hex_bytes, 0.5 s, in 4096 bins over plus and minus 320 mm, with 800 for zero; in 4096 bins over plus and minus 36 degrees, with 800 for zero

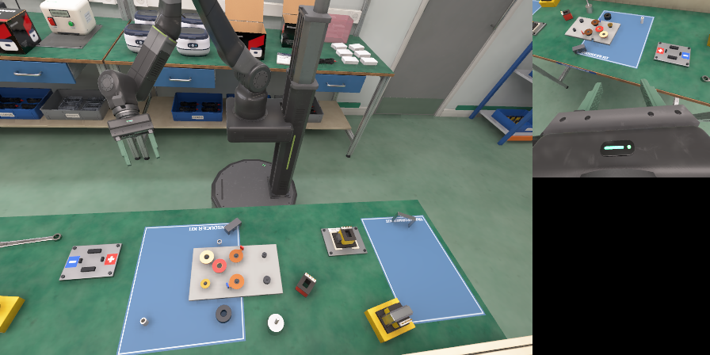R -311 542 534, 39 61 -69, -87 0 -49, 69. Base. Camera 687, 8 74 67, 99 -10 0

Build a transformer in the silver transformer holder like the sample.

9BF5ACA3B9AC7F069F603800800800
